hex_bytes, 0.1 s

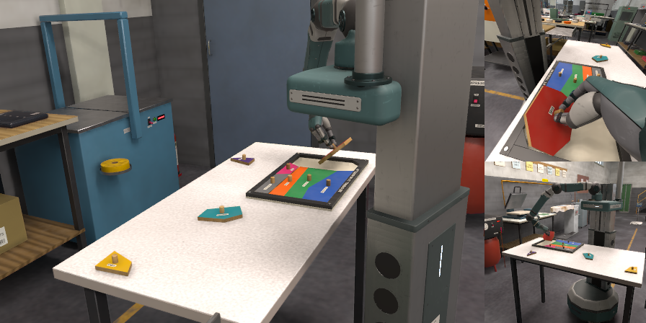R 279 482 1570, 50 82 -26, -58 10 -81, 2, tips 16 34 125, 16 57 126, 6 45 63. Base. Camera 1369, -2 32 95, 100 5 0

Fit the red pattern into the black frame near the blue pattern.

7C381E859800800800FFF800800800800800800800800800800800800
